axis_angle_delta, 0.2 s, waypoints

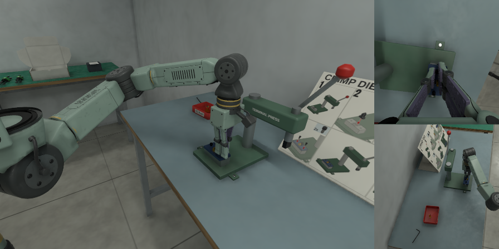R 656 -230 66, -1 0 -100, -98 18 1, 7. Base. Camera 211 -467 416, 67 58 -47, 65 -76 -1

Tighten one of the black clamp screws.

position: 0.0 0.0 0.2; rotation: 0.00 0.00 1.00 27.1; gripper: 1.4
base: 0.0 0.0 0.0
